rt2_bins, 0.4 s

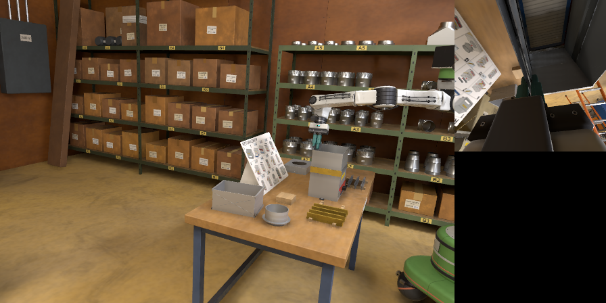R 875 -272 256, 23 25 -94, -70 71 1, 9. Base. Camera 1842 1213 604, -30 -93 -22, -95 30 4

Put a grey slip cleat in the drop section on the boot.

0 128 128 128 128 128 128 196 128 128 128
